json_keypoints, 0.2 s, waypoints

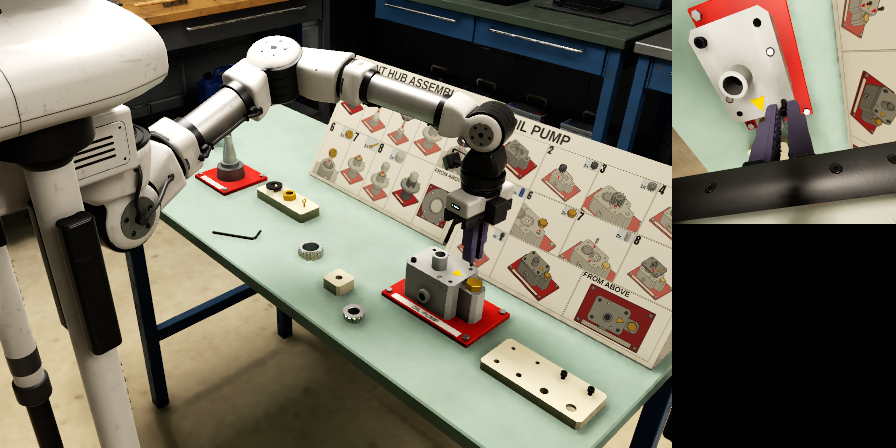R 700 -311 114, 0 0 -100, 99 -14 0, 9. Base. Camera -131 -783 717, 62 59 -51, 69 -72 1
{"arm": {"points": [699.4, -310.5, 233.8, 685.7, -309.2, 113.7, 714.2, -313.1, 113.8]}, "base": [0.0, 0.0, 0.000]}

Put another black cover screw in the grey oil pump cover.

{"arm": {"points": [700.4, -311.7, 229.8, 689.9, -311.8, 109.8, 709.9, -312.4, 109.7]}, "base": [0.0, -0.1, 0.000]}
